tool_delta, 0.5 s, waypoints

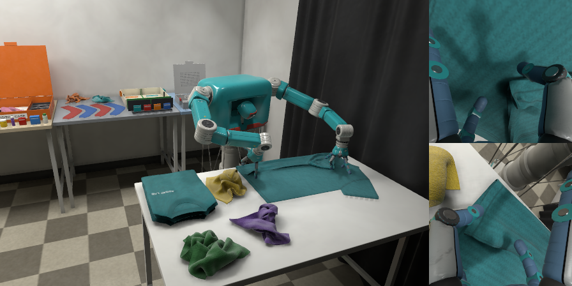R 210 747 1522, -22 80 55, 93 -1 37, 60, tips 0 -37 123, 93 0 111, 0 37 123, -91 0 113. L 706 781 1569, 0 100 0, -93 0 -36, 60, tips 0 37 123, 93 0 111, 0 -36 123, -96 0 109. Base. Camera 1615, 1 39 92, 100 -3 0

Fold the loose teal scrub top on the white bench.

R460499447500432500501t500499500i501500499m500500500r496500496 L520504460500500500501t500501500i503500497m500499500r500500501 B500500500
